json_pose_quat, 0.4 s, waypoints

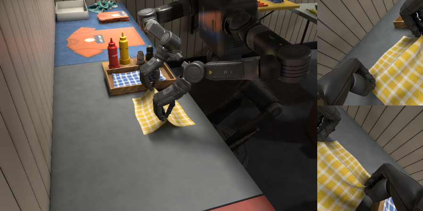R 423 176 62, 3 1 -100, 97 23 3, 0, tips 15 32 124, 21 46 124, 4 44 124, -13 47 122, -27 49 109. L 419 385 62, 3 -1 -100, -98 18 -3, 0, tips 15 -34 124, 20 -42 122, 4 -44 124, -13 -47 122, -28 -49 109. Base. Camera 638 1190 688, -20 -80 -57, -97 24 0
{"right": {"position": [0.423, 0.176, 0.062], "rotation": [0.008, 0.621, 0.784, 0.010], "gripper": 0.000, "thumb": [0.015, 0.032, 0.124], "index": [0.021, 0.046, 0.124], "middle": [0.004, 0.044, 0.124], "ring": [-0.013, 0.047, 0.122], "little": [-0.027, 0.049, 0.109]}, "left": {"position": [0.419, 0.385, 0.062], "rotation": [0.007, -0.639, 0.769, -0.011], "gripper": 0.000, "thumb": [0.015, -0.034, 0.124], "index": [0.020, -0.042, 0.122], "middle": [0.004, -0.044, 0.124], "ring": [-0.013, -0.047, 0.122], "little": [-0.028, -0.049, 0.109]}, "base": [0.000, 0.000, 0.000]}

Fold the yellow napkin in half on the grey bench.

{"right": {"position": [0.423, 0.175, 0.052], "thumb": [0.016, 0.043, 0.120], "index": [0.020, 0.039, 0.121], "middle": [0.005, 0.043, 0.124], "ring": [-0.013, 0.048, 0.122], "little": [-0.028, 0.049, 0.109]}, "left": {"position": [0.415, 0.383, 0.055], "rotation": [0.004, -0.649, 0.761, -0.008], "thumb": [0.016, -0.038, 0.122], "index": [0.021, -0.050, 0.125], "middle": [0.004, -0.052, 0.125], "ring": [-0.013, -0.054, 0.122], "little": [-0.029, -0.055, 0.110]}}
